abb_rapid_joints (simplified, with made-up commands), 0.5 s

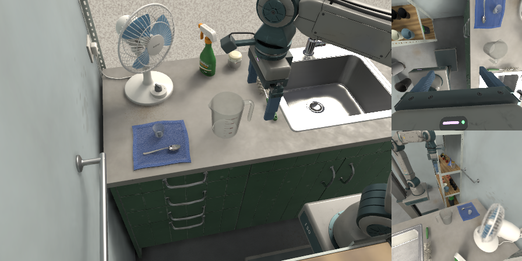R joints 39 -3 -1 89 0 94 -41, 336 -238 450, 0 0 -100, 0 -100 0, 110. Torso joints 590. Camera 581 238 948, -13 -62 -77, -98 19 0
MoveAbsJ [39.2,-3.0,-1.4,89.2,-0.1,93.9,-40.6], v10, fine, tool0;
g_MoveTo 110.0;
Set_torso [590.2];

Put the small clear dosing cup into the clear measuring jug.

MoveAbsJ [39.7,-0.2,-2.1,90.1,0.5,89.3,-40.8], v60, fine, tool0;
g_MoveTo 62.1;
